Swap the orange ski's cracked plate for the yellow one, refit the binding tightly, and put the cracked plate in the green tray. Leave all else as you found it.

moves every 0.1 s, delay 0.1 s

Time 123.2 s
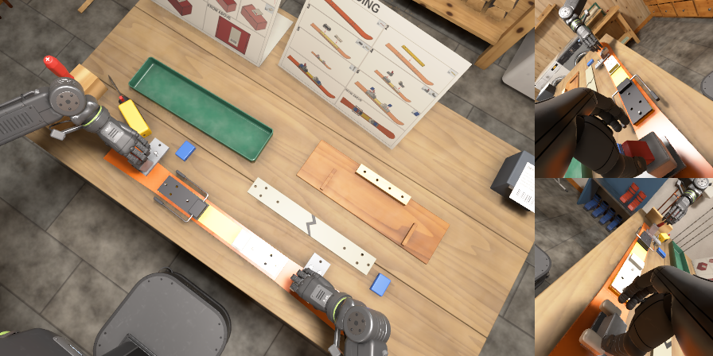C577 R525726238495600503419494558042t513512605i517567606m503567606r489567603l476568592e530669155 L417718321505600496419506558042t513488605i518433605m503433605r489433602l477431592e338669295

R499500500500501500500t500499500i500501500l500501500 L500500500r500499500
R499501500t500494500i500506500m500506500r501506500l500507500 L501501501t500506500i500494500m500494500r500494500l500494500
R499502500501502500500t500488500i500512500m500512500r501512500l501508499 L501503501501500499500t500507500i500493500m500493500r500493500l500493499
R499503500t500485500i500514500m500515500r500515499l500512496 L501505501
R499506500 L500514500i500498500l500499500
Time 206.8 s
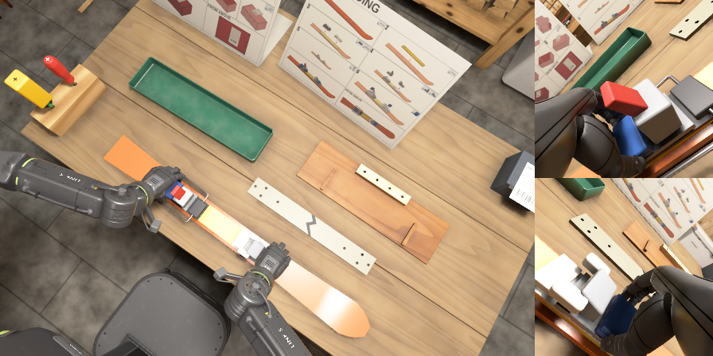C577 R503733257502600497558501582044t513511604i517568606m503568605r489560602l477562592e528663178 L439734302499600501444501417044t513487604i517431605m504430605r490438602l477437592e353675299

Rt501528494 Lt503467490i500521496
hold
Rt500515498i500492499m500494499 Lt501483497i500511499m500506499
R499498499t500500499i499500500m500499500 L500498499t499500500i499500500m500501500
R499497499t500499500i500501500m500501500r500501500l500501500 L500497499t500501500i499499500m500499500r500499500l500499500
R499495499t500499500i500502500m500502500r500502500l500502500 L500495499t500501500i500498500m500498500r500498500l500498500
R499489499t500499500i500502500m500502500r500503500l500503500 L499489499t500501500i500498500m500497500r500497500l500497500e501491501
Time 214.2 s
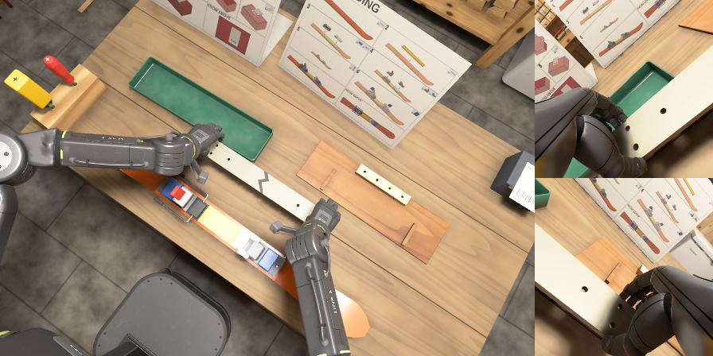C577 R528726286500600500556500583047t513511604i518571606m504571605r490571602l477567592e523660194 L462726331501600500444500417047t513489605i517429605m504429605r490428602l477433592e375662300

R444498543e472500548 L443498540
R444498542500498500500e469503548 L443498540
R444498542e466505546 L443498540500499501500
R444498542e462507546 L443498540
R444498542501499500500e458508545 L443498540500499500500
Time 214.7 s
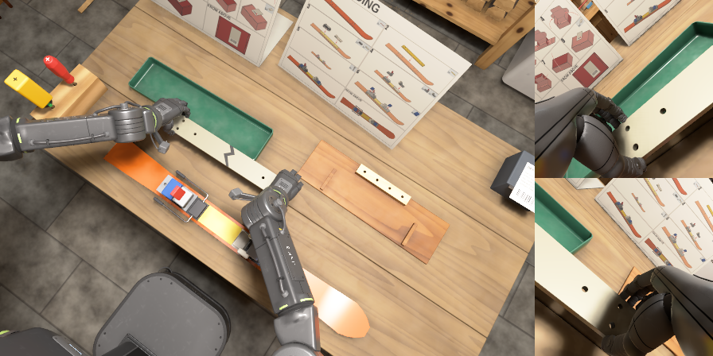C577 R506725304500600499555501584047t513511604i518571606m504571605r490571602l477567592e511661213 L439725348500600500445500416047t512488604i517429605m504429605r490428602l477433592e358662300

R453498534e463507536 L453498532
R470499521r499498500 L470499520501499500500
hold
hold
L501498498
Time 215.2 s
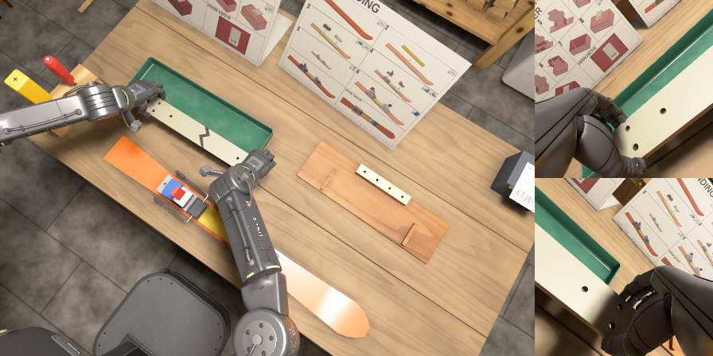C577 R494725314500600500554500584047t513511604i518571606m504571605r489571602l477567592e501662222 L427726357501600500446500416047t512488604i517429605m503429605r490428602l477433592e351662299

hold
hold
hold
L501498497
R501499497
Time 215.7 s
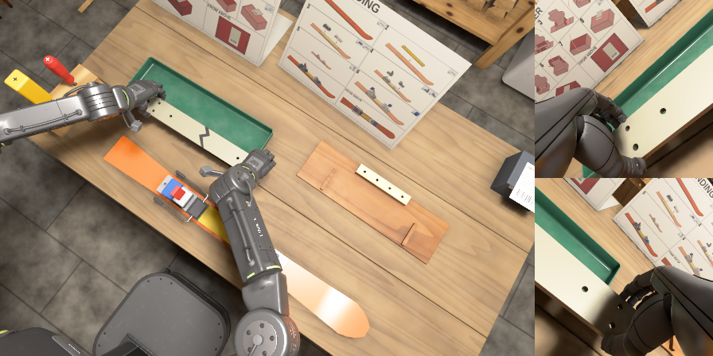C577 R494725314500600500554500584047t513511604i518571606m504571605r489571602l477567592e501662222 L427725357500600500446500416047t512488604i517429605m504429605r490428602l477433592e351662299

hold
hold
hold
B501500500
B508502500
R501499499 B519506499
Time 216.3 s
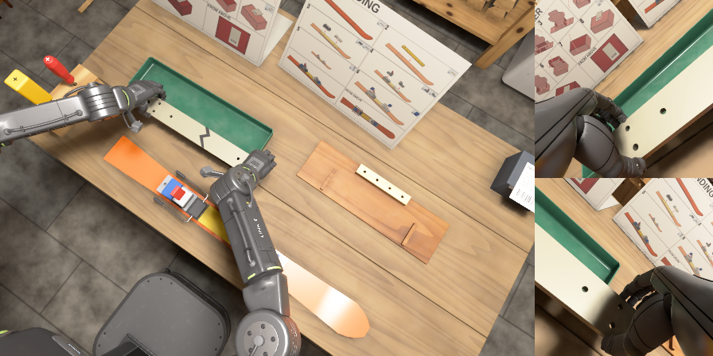C577 R494725314500600500554500584047t513511604i518571606m504571605r489571602l477567592e502662223 L427725357500600500446500416047t512488604i517429605m504429605r490428602l477433592e351662300

B530510499
L502502502499500500500 B535512499
B532511499
B522508499
hold
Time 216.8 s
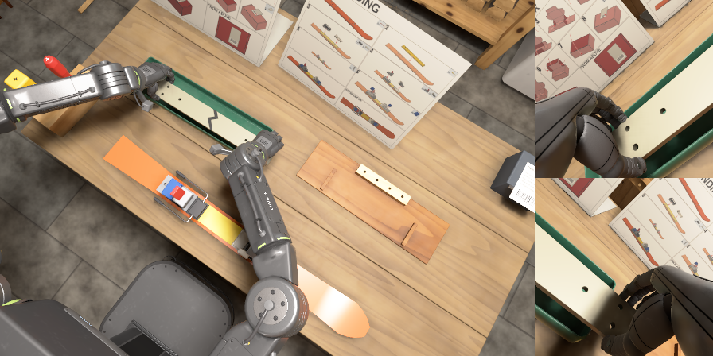C577 R499726328500600499554500584047t513511604i518571606m503571605r489571602l477567592e506662236 L432726371500600499446500416047t512488604i517429605m503429605r490428602l477433592e356662313

hold
hold
hold
hold
R500501501
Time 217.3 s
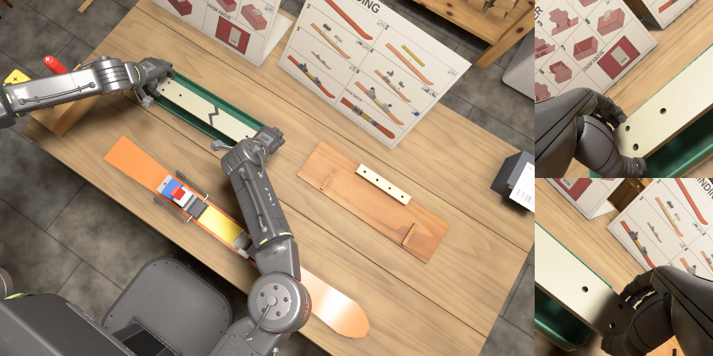C577 R500725329500600500554500584047t512511604i518571606m503571605r489571602l477567592e507662238 L433725372501600500446500416047t512488604i517429605m503429605r490428602l477433592e356662315

hold
hold
hold
hold
Lt503479496i501513499m500507498r500502501
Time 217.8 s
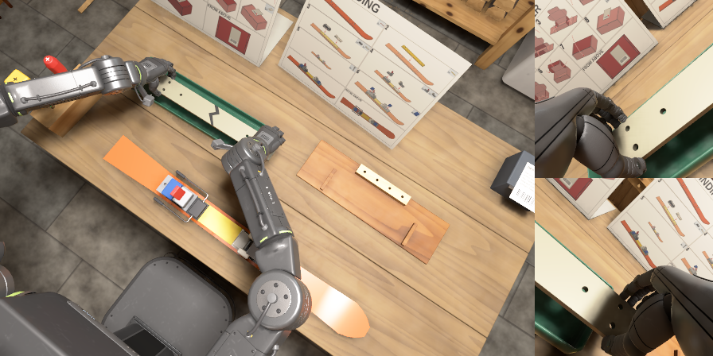C577 R500725329500600500554500584047t512511604i518571606m503571605r489571602l477567592e507662238 L433725372500600500446500416047t512488604i517429605m503429605r490428602l477433592e356662315

hold
hold
R485502509 L485501508
R472506520500499500500 L470506518500499500500
R464515525 L463515523
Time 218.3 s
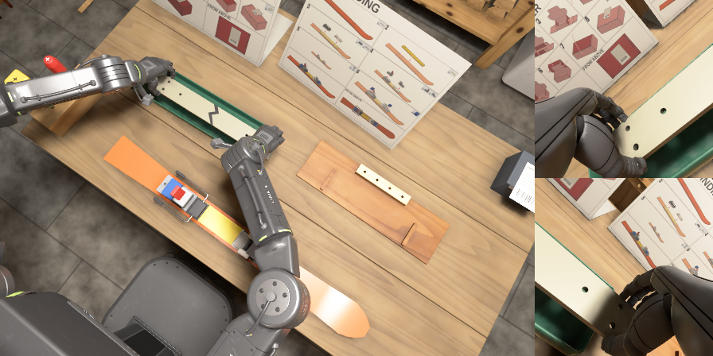C577 R498726330500600500554500584047t512511604i518571606m503571605r489571602l477567592e506662238 L431725374500600500446500416047t513489604i518429606m503429605r490429603l477433592e356662315

R467523522 L466524520
R479531513e475533514 L479530512501499500500
R490534506e483536507 L490533505
R497530500501500500500e491535503 L497528500
R499523499e493526500 L500521498
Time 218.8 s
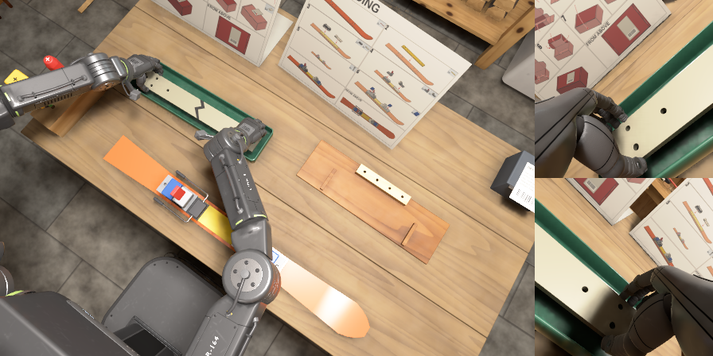C577 R488736338500600499553500585047t512511604i518571606m503571605r489571602l477567592e495672246 L421736381501600500447500415047t513489605i518429606m503429605r490429603l477433592e353668315

R499514498e496519499 L499513498
R499508498 L500507498
L500503498
hold
hold
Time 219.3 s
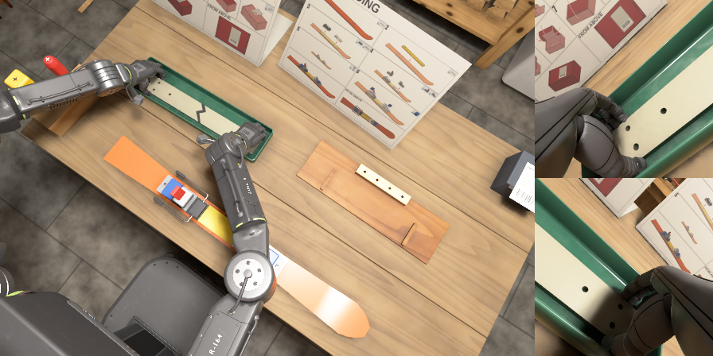C577 R488742338501600500553500585047t512511604i518571606m503571605r489571602l477567592e494680246 L421742381500600500447500415047t513489604i518429606m503429605r490429603l477433592e354670315

hold
R500499498t502516498i499492500m500493499 L500499498t501484497i499510499m500505499r500501500
Rt501505500i500497500m500498500r500499500e498507500 Lt500494500i500503500m500502500
R500498498t500499500i500501500m500501500r500501500 L500497498t500501500i500499500m500499500r500499500l500499500
R500494498t500499500r500502500l500502500 L500493498t500501500m500499500r500498500l500498500
R500485498t500499500i500502500m500502500r500503500l500503500 L500485498t500501500i500498500m500498500r500497500l500497500
R500475498t500498500i500503500m500503500r500503500l500504500 L500475498t500502500i500498500m500498500r500497500l500497500e498489500
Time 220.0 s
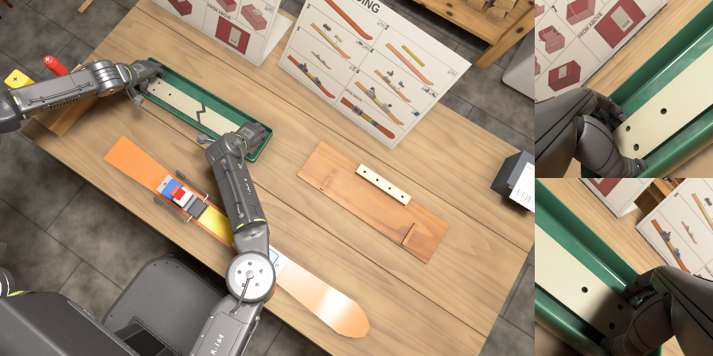C577 R488741338500600500553500585050t512509605i518572606m503572605r489572602l477568592e494681245 L421741381500600500447500415050t513491605i517428605m503428605r490428603l476432592e354670315

R500461498t500493500i500506500m500506500r500505500l500506500e506485498 L500461498t500507500i500494500m500494500r500494500l500493500e495483500
R499450496t500491500i500506500r500505500l500509499e508478498 L499450496t500509500i500494500m500494500l500492499e492479497
R493444488t500493500i500503500m500502500r501503500e514471494 L493444488t500507500i500497500m500497500r500497500e481480493
R485443477t500497500e519465490 L485443477t500503500r500500499l501496499e471480489
R476450463i500499500e524464484 L475450463
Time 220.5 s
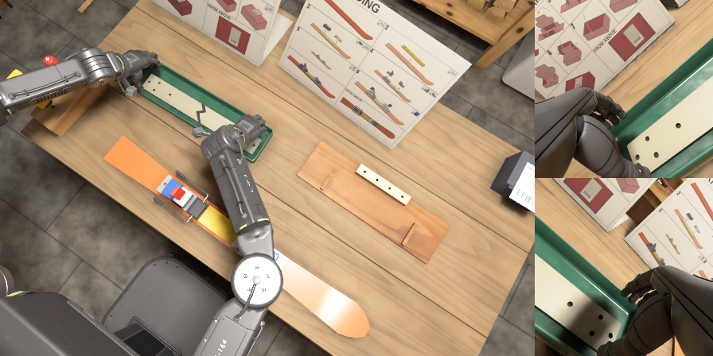C577 R488726337501600500553499585064t512502605i518579606m503578605r489578602l476578591e498674244 L420726380501600501447501415064t513498605i517422606m503422605r489421603l476423591e350664314

R468458452e523461482 L467458452
R463465445e517451482 L463465445
R461468442e509443483 L461468443
R460470441e500436483 L460469442
R463472443e492435483 L462471444
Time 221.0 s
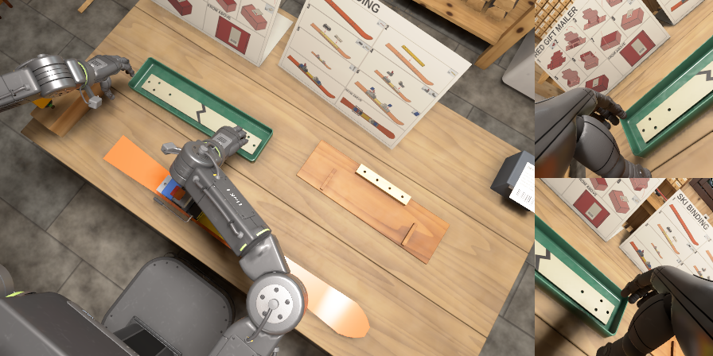C577 R475709320501600502553498585064t512501605i518578606m503577605r490578602l477579590e506656237 L408709362501600501447502415064t512499605i517422606m503422605r489422602l477422591e329661304

R474480458e491452487 L473479459
R487489475e493473493 L485488476
R496497490
hold
hold
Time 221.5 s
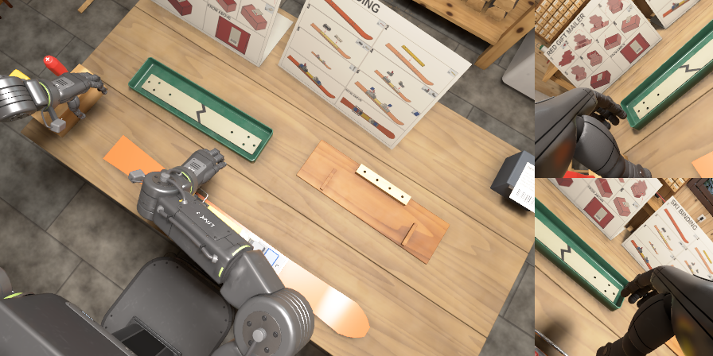C577 R465701305501600501553499585064t512501605i518578606m503577605r490578602l477579590e504638232 L397702348501600501447501415064t512499605i517422606m503422605r489422602l477422591e317665294

hold
hold
hold
hold
hold
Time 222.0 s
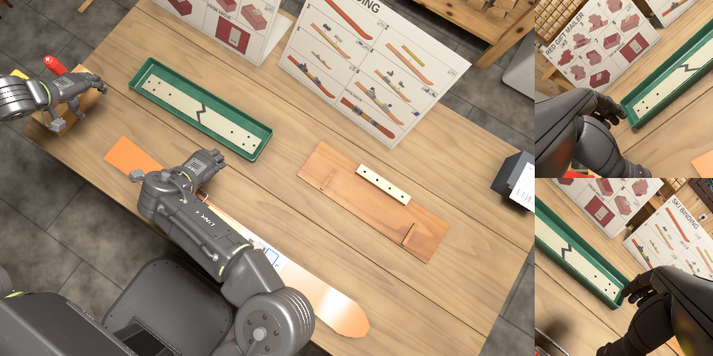C577 R465702305501600500553500585064t512501605i518578606m503577605r490578602l477579590e504638232 L397702348501600500447501415064t512499605i517422606m503422605r489422602l477422591e317665294

R500499498
hold
hold
hold
hold
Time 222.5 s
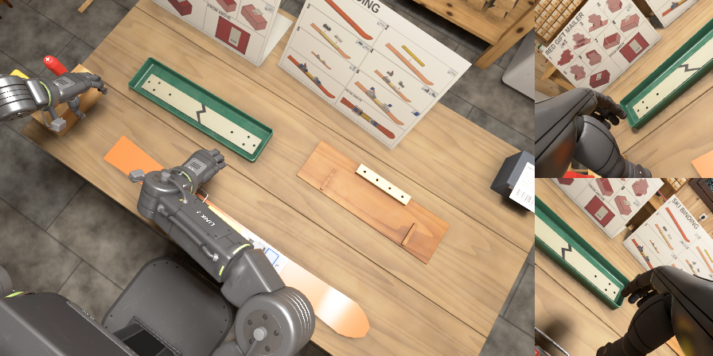C577 R465702305501600500553500585064t512501605i518578606m503577605r490578602l477579590e504638232 L397702348500600500447500415064t512499605i517422606m503422605r489422602l477422591e317665294

hold
hold
hold
hold
hold
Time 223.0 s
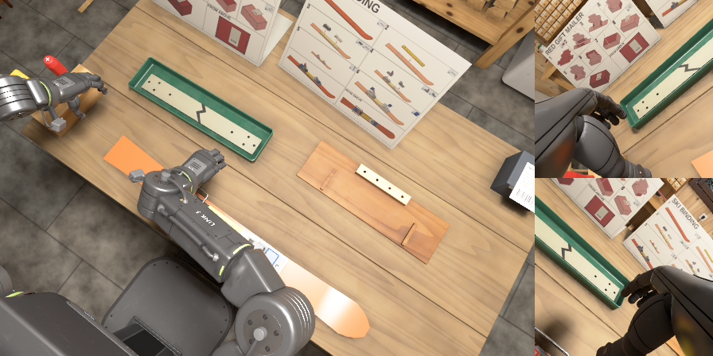C577 R465702305501600500553500585064t512501605i518578606m503577605r490578602l477579590e504638232 L397702348500600500447500415064t512499605i517422606m503422605r489422602l477422591e317665294

hold
hold
hold
hold
hold
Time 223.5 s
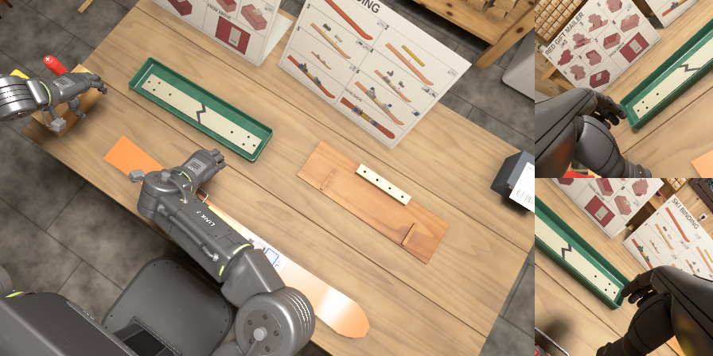C577 R465702305501600500553500585064t512501605i518578606m503577605r490578602l477579590e504638232 L397702348500600500447500415064t512499605i517422606m503422605r489422602l477422591e317665294

done
